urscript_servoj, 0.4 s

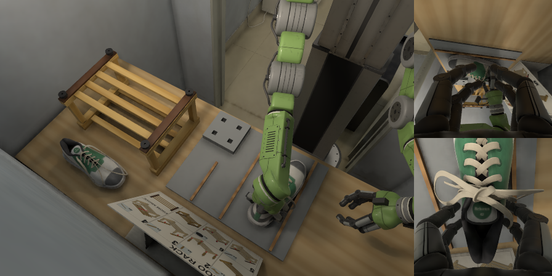R joints -23 37 11 37 41 -113 -24, 554 23 59, -14 1 -99, 10 100 0, 79, tips 19 -48 147, 18 47 147, -18 45 147, -18 -45 147. L joints 24 -8 44 74 102 -154 -114, 478 224 176, 10 -56 -82, 98 18 0, 23, tips 18 19 146, 18 -19 146, -18 -8 147, -18 31 147. Torso joints 821. Base. Camera 878 60 1024, -38 -31 -87, -57 82 -4
servoj([-0.4041, 0.6470, 0.1988, 0.6468, 0.7179, -1.9804, -0.4206]) # right
rq_move(96) # right
set_thumb([0.019, -0.048, 0.147]) # right
set_index([0.018, 0.047, 0.147]) # right
set_middle([-0.018, 0.045, 0.147]) # right
set_ring([-0.018, -0.045, 0.147]) # right
servoj([0.4221, -0.1322, 0.7732, 1.2984, 1.7880, -2.6807, -1.9883]) # left
rq_move(209) # left
set_thumb([0.018, 0.019, 0.146]) # left
set_index([0.018, -0.019, 0.146]) # left
set_middle([-0.018, -0.008, 0.147]) # left
set_ring([-0.018, 0.031, 0.147]) # left
set_torso([0.821])
set_base([0.000, 0.000, 0.0000])

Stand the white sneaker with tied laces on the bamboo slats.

servoj([-0.4038, 0.6463, 0.1990, 0.6475, 0.7172, -1.9805, -0.4219]) # right
rq_move(136) # right
set_thumb([0.019, -0.037, 0.147]) # right
set_index([0.018, 0.044, 0.147]) # right
set_middle([-0.018, 0.042, 0.147]) # right
set_ring([-0.018, -0.042, 0.147]) # right
servoj([0.4222, -0.1315, 0.7730, 1.2974, 1.7882, -2.6810, -1.9882]) # left
set_thumb([0.018, 0.020, 0.146]) # left
set_index([0.018, -0.020, 0.146]) # left
set_middle([-0.018, -0.007, 0.146]) # left
set_ring([-0.018, 0.031, 0.146]) # left
set_base([0.000, 0.000, -0.0002])
